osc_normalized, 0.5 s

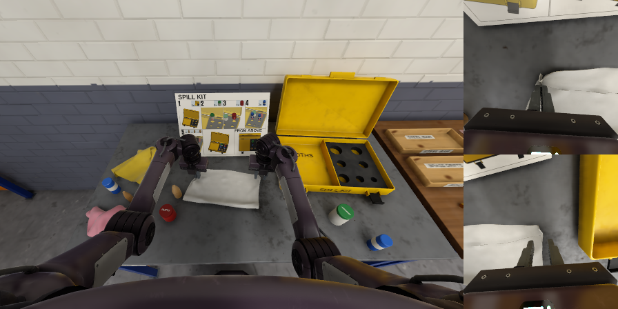R 540 -124 46, 0 0 -100, -11 -99 0, 27. L 563 157 15, 0 0 -100, -14 -99 0, 2. Base. Head 0 52. Camera 131 0 716, 62 0 -78, 0 -100 0

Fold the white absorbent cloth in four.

[0.002, 0.001, -0.001, 0.000, 0.000, 0.000, 0.51, -0.011, -0.060, 0.028, 0.000, 0.000, 0.000, 0.94, 0.000, 0.000, 0.000, 0.000, 0.000]
